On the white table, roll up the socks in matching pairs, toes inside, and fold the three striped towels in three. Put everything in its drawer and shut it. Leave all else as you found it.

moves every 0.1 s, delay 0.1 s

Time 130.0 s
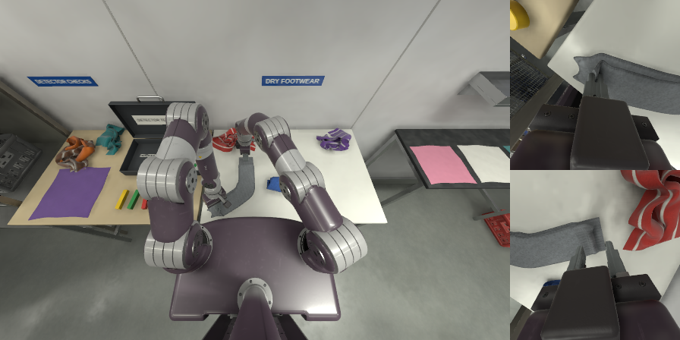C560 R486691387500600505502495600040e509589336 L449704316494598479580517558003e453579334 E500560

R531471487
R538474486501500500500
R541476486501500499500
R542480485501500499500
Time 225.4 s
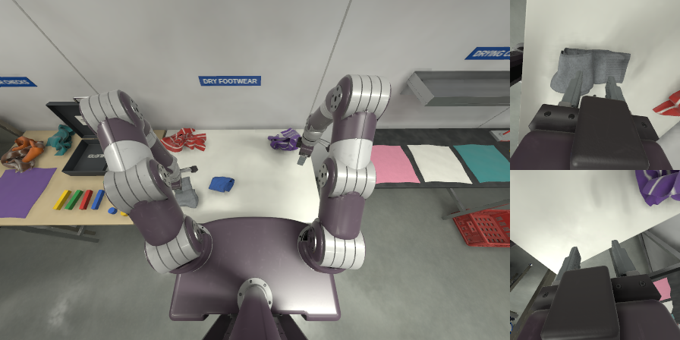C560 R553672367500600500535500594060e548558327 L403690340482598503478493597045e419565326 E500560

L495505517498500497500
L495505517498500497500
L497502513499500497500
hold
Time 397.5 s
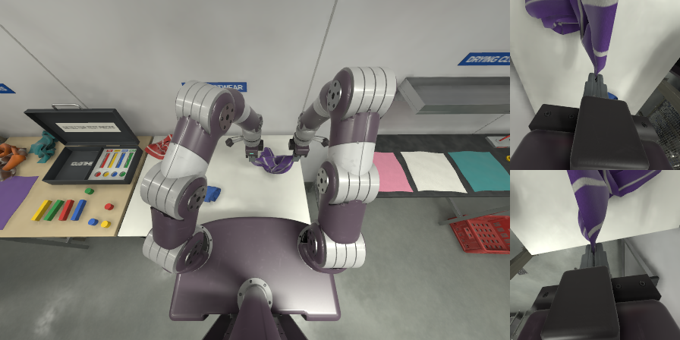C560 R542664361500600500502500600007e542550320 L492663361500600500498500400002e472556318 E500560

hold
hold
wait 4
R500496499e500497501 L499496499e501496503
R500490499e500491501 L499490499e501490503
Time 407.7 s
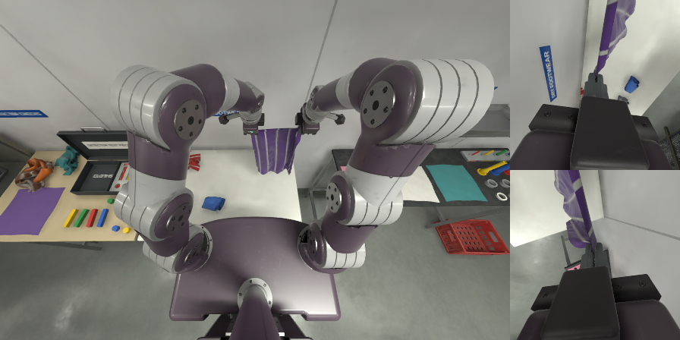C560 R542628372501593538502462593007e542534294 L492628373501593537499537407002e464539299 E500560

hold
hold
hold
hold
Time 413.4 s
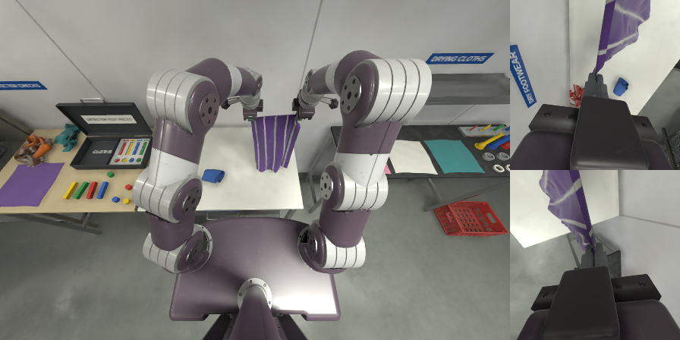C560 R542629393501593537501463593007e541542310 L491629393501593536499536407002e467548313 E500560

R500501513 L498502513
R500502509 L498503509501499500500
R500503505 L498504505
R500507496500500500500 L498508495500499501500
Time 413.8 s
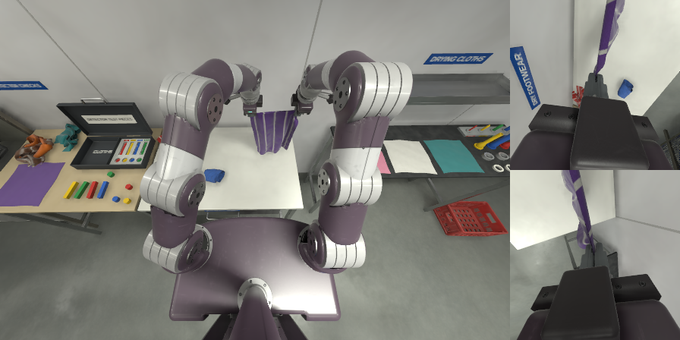C560 R542630398500593537501463593007e541545315 L491630399501593537499537407002e467551317 E500560

R500512486499500500500 L498513486498500501500
R500517478498500500500 L499518478
R500520474497500500500 L499521474497500500500
R500521474496500500500 L498521474496500500500
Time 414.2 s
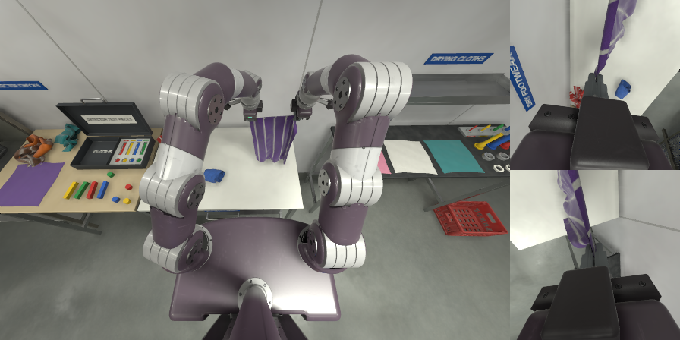C560 R542636393500594535500465594007e541544314 L491636393500593536499536407002e468550315 E500560

R500521475495500500500 L498520475495500500500
R500520476495500500500 L499521476495500500500
R500520475495500500500 L499521475494500501500
R501520475495500500500 L498521474494500501500
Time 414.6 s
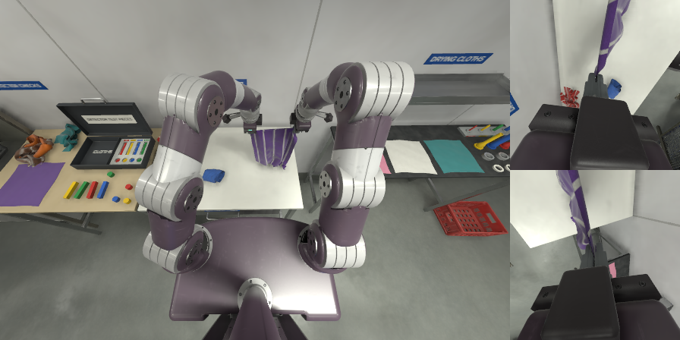C560 R542645383500596529500471596007e541544314 L491645384501596530499530404002e469550315 E500560

R501520474494500500500 L498520474495500500500
R500520474494500500500 L499520474495500500500
R500520474495500500500 L498521474494500500500
R500521474495500500500 L498521474494500500500
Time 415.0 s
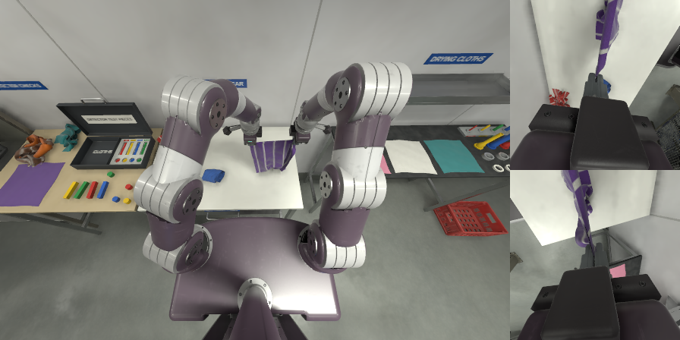C560 R542654373500598522500478598007e541545315 L491654374500597522499522403002e470551315 E500560

R500520474494500500500 L498521474494500500500
R500519473494500500500 L499520473495500501500
R501519473495500500500 L499520473494500501500
R501519473495501500500 L499519473494500500500
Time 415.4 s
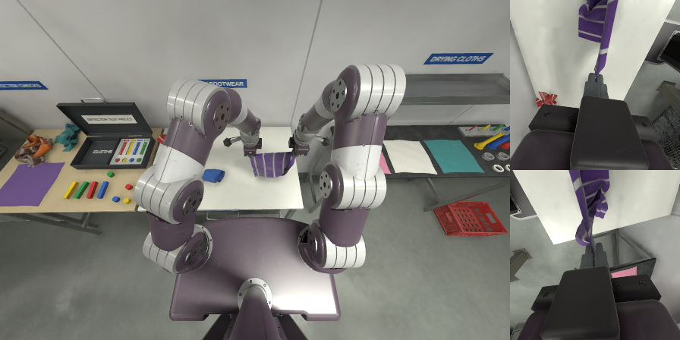C560 R541663363500599515500485599007e542547317 L491663364500599515499515401002e472553315 E500560

R500518474495501500500 L498519473494500500500
R500518474494500500500 L498519474495500500500
R500518474495500500500 L498519473495500500500
R500518474495500500500 L498518473495500500500
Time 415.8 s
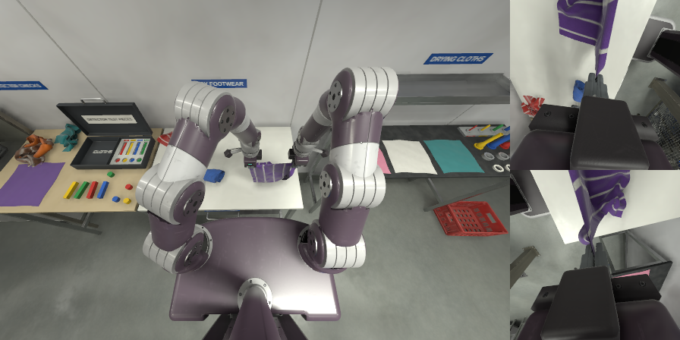C560 R542671353500600507501493600007e541550320 L490671353500600508499508400002e474556316 E500560

R500517474495500500500 L498518473495500501500
R501517473495500500500 L498518474495500501500
R501517473496500499500 L498517473495500500500
R500516473496500499500 L498517473495500500500
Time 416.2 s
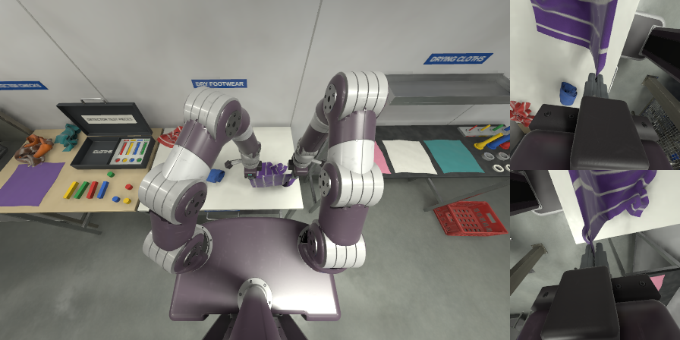C560 R542678343500600501501499600007e541554324 L490679343500600501499501400002e476559317 E500560

R500516474495500500500 L498517473495500500500
R500516473495500500500 L498517473495500500500
R500516473495500500500 L498516473495500500500
R500515474496500500500 L498516473495500500500
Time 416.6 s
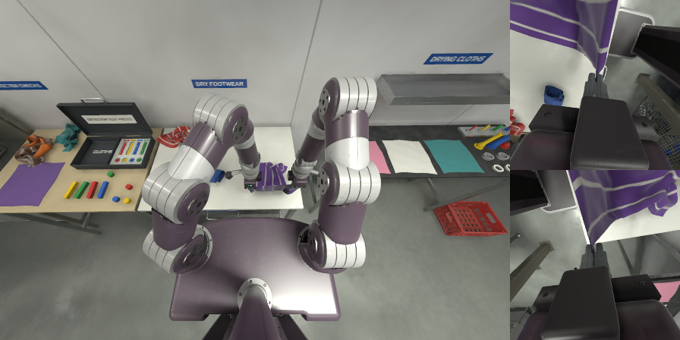C560 R541686332500600494500506600007e541560327 L490686333500600494499494400002e479563317 E500560

R501515473496500500500 L499516473496500500500
R501515473495500500500 L499516473495500501500
R500514474495500500500 L498514474495500501500
R500508483 L498509483497500500500
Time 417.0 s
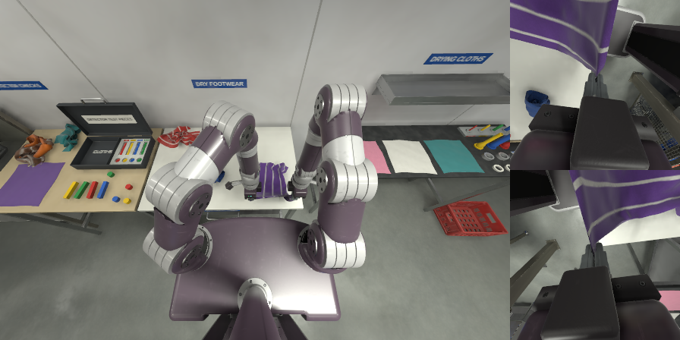C560 R541692322500599488500512599007e541566332 L490692323500599488499488401002e483568317 E500560

L498503492
hold
hold
hold
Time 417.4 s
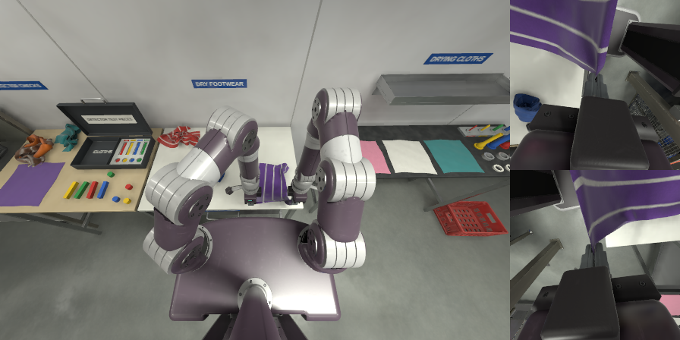C560 R541694319500599487500513599007e541567332 L490694320500599487499487401002e483569317 E500560

R500490508501497500500 L498491508501500500500
R500481517503495500500 L498481517503500500500
R499476522504493500500 L498477521504500501500
R499476522504493500500 L498478522504500501500
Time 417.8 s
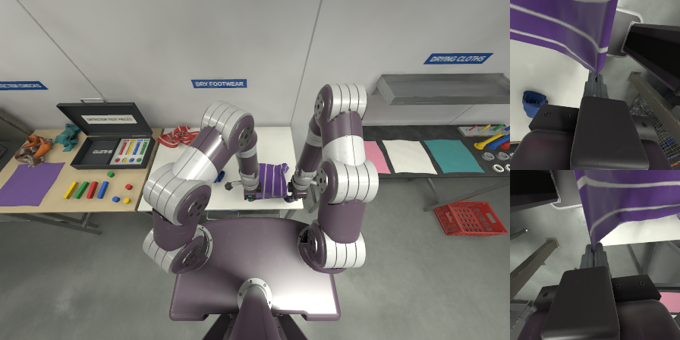C560 R541688325500599490494510599007e541561328 L490688326501600490499490400002e480564316 E500560

R500476523504493500500 L498478523504500501500
R500476524504493500500 L498477524504500501500
R500476525503493500500 L499477524504500501500
R500476525503493501500 L499477525504500501500
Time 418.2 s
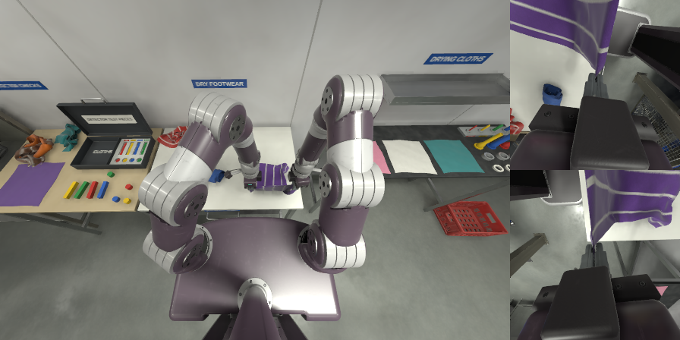C560 R541678336501600495484505599007e541553322 L490678336500600496499496400002e476557315 E500560

R500477525504492501500 L499477525504500500500
R500476526504492501500 L499477526504500500500
R500476526504492503500 L498477526504500501500
R500476527505492506500 L499477526505500501500
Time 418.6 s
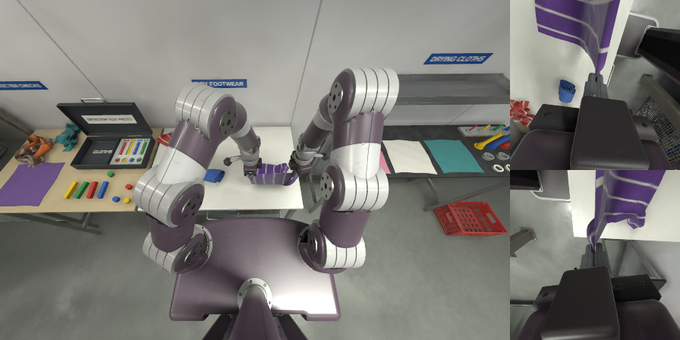C560 R542669347499600501473499596007e542548317 L490669348500600501499501400002e473553314 E500560

R500476527505491507500 L499477526505500501500
R500476528505491507500 L499477528505500500500
R501476528505491507500 L498477528505500500500
R501476529505490508500 L498477529505500501500
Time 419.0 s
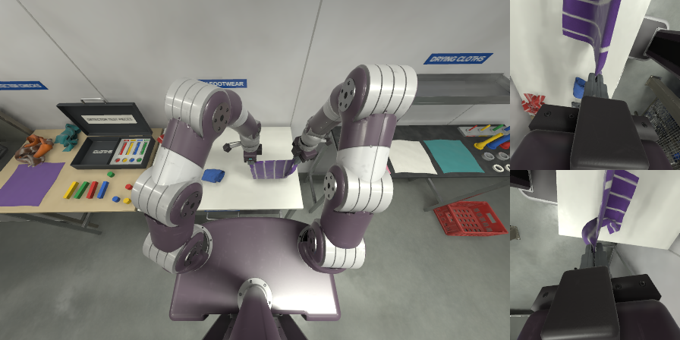C560 R542659359488599507461489592007e545546315 L491659359501600508499508400002e470551313 E500560

R501475530505490508500 L498477529505500501500
R501476530505491507500 L498478530505500501500
R501476530505491507500 L498478530505500501500
R501477528504491507500 L498479528505500500500
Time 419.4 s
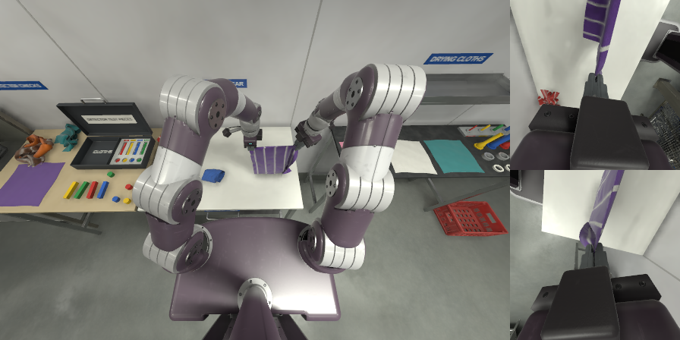C560 R542650372477597510451479585006e548546316 L491650372500599515499515401002e469550314 E500560

R501484518503494505500 L498486517
R501493506 L497495505
hold
hold
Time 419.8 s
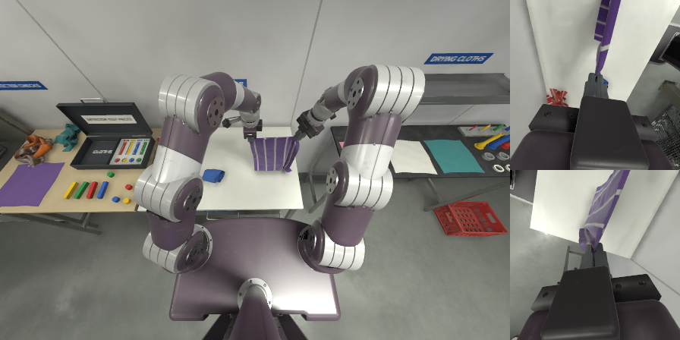C560 R542647376472595511448475581007e550547316 L491646377501598517499517402002e468550314 E500560

hold
hold
hold
hold
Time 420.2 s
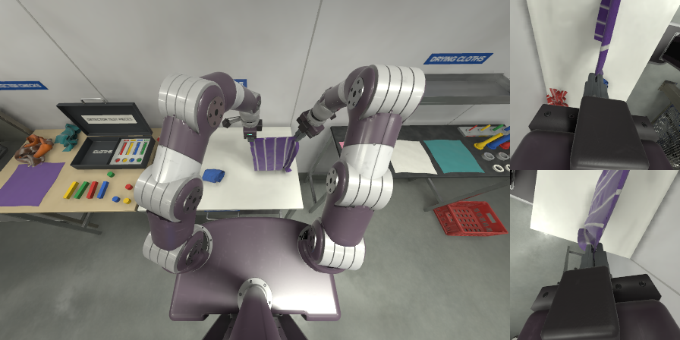C560 R542647377472595511448475581007e550548317 L491646377501598517499517402002e468550315 E500560

hold
hold
hold
hold
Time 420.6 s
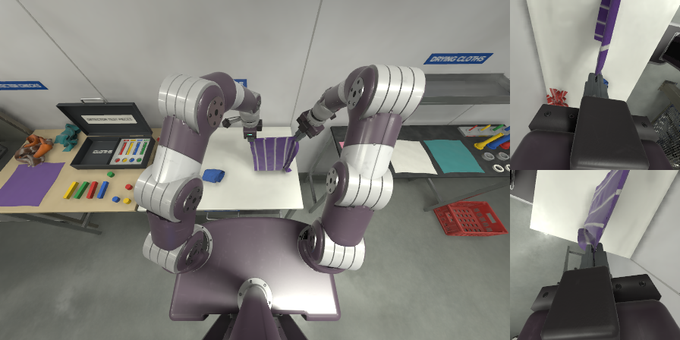C560 R542647376472595511448475581007e550548317 L491646377501598517499517402002e468550315 E500560

hold
hold
hold
hold
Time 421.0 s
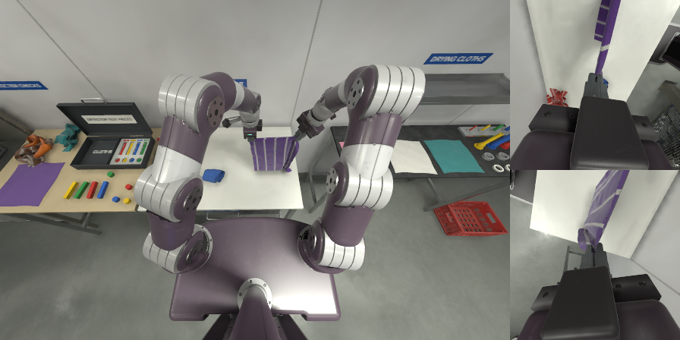C560 R542647376472595511448475581007e550547317 L491646377501598517499517402002e468550314 E500560

hold
hold
hold
hold
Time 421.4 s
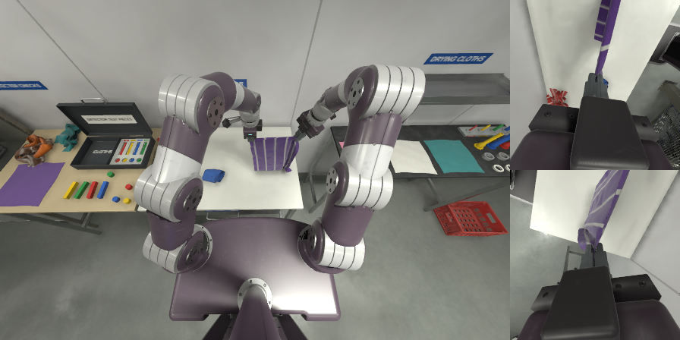C560 R542647376472595511448475581007e550547317 L491646377501598517499517402002e468550315 E500560

hold
hold
hold
hold
hold
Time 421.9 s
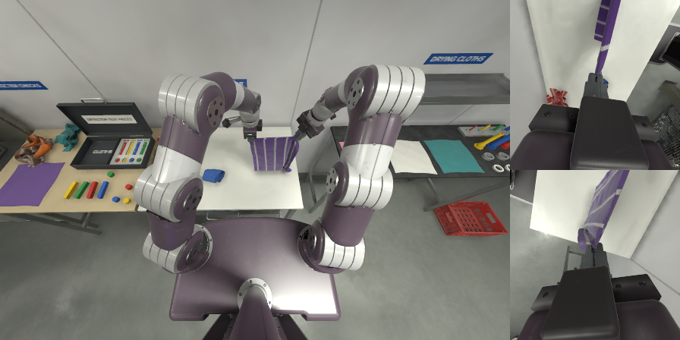C560 R542647376472595511448475581007e550547317 L491646377501598517499517402002e468550314 E500560

hold
hold
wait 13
R502498499501503494500
R503498499501507488500
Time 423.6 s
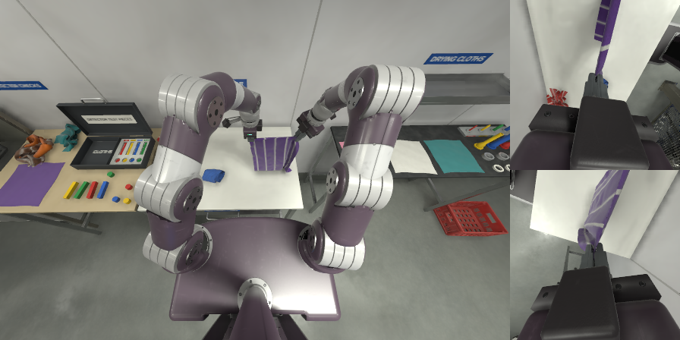C560 R542647376475596512448476582006e549547316 L491646377501598517499517402002e468550314 E500560

R502497498501509486500
R502497497501509486500
R502497498501508486500
R502498498501508485500
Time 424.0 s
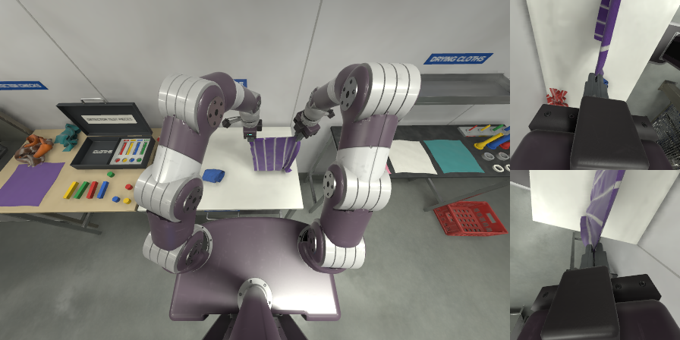C560 R543646376496599515455485588006e543545314 L491646377501598517499517402002e468550315 E500560

R503498498501508485500 L499500499
R503498498501509485500
R503498498501509486500
R503498498501508486500
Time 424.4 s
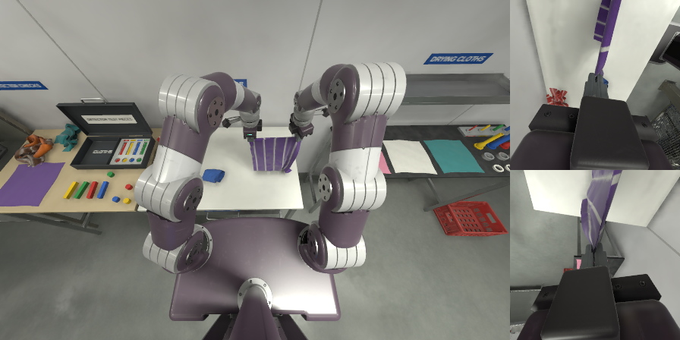C560 R544646376519597515464492593006e538545314 L490646377501599517499517402002e468550315 E500560

R504497497501508486500
R504497497501508486500
R503498498501505491500
hold
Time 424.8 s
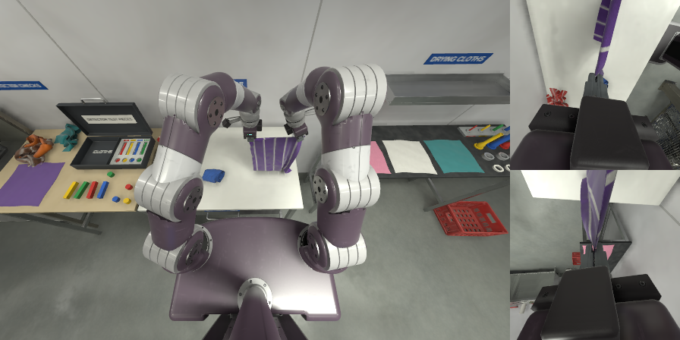C560 R546645376537592514473497596006e533547315 L491646377501598517499517402002e468550315 E500560

hold
hold
hold
hold
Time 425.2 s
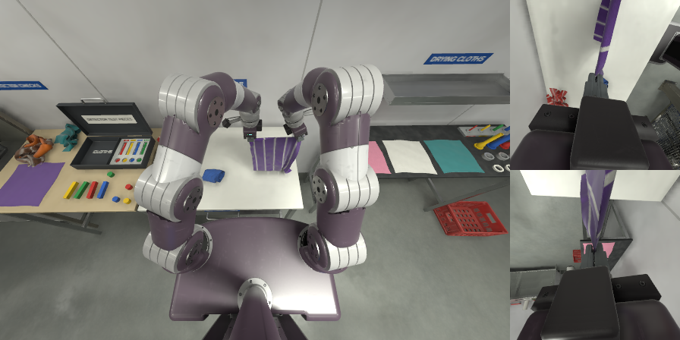C560 R546645376537592514473497596006e533547316 L491646377501598517499517402002e468550315 E500560

hold
hold
hold
hold
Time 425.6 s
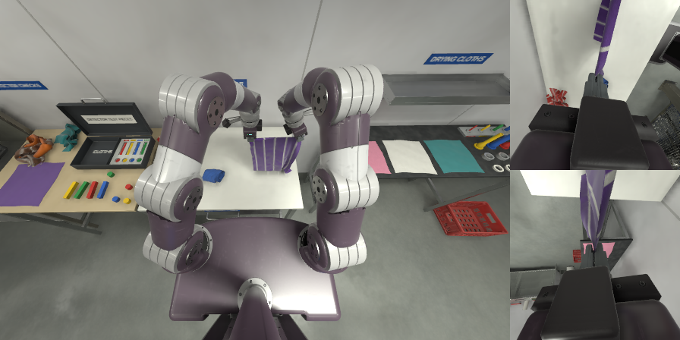C560 R546645376537592514473497596006e533547315 L491646377501598517499517402002e468550315 E500560

hold
hold
hold
hold
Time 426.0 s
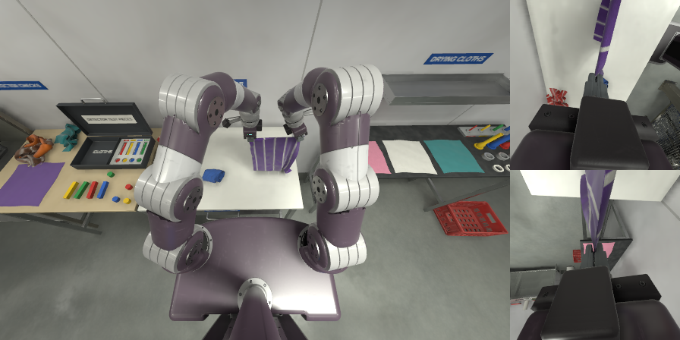C560 R546645376537592514473497596006e533547316 L491646377501598517499517402002e468550315 E500560

hold
hold
hold
hold
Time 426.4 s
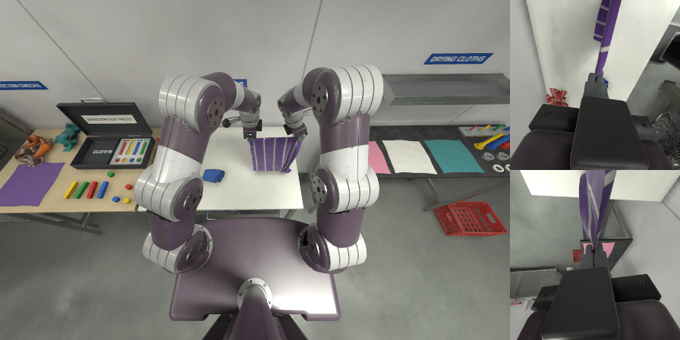C560 R546645376537592514473497596006e533547316 L491646377501598517499517402002e468550315 E500560

hold
hold
hold
hold
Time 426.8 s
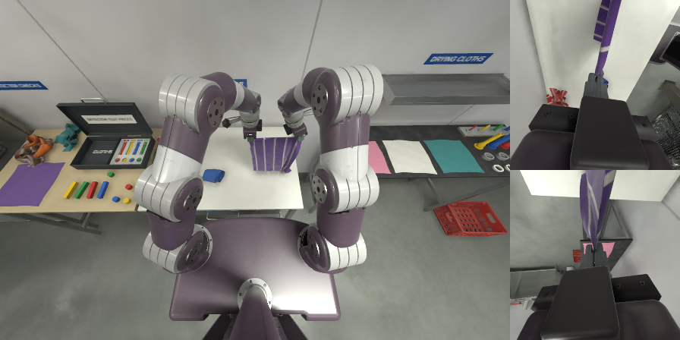C560 R546645376537592514473497596006e533547315 L491646377501598517499517402002e468550315 E500560

hold
hold
hold
hold
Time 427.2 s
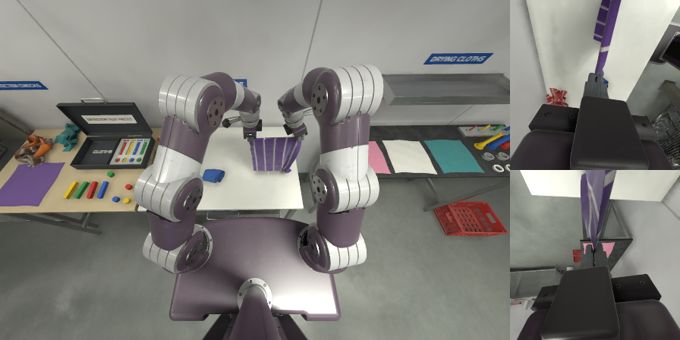C560 R546645376537592514473497596006e533547316 L491646377501598517499517402002e468550315 E500560

hold
hold
hold
hold
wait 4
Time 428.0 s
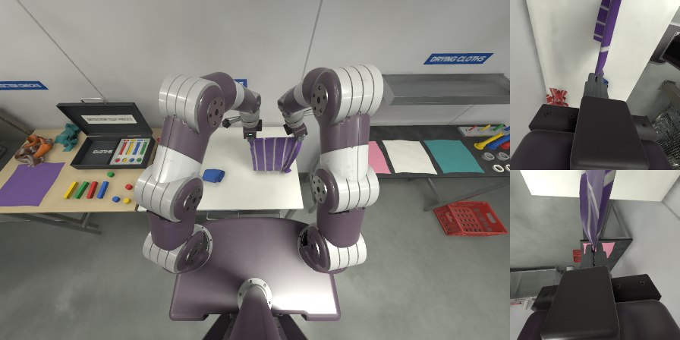C560 R546645376537592514473497596006e533547316 L491646377501598517499517402002e468550315 E500560

hold
hold
hold
hold
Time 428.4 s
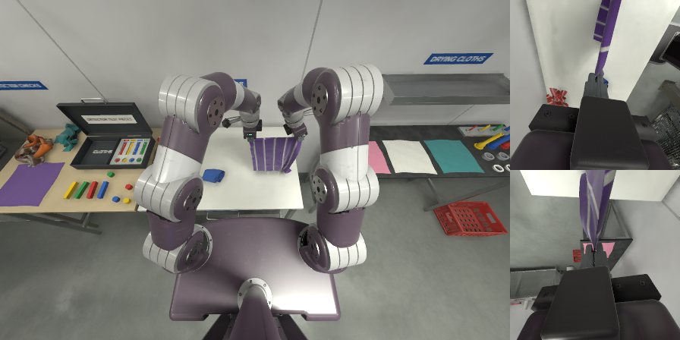C560 R546645376537592514473497596006e533547316 L491646377501598517499517402002e468550315 E500560

hold
hold
R500490509503500500500 L499490509503500501500
R500480519505500500500 L499480519505500501500
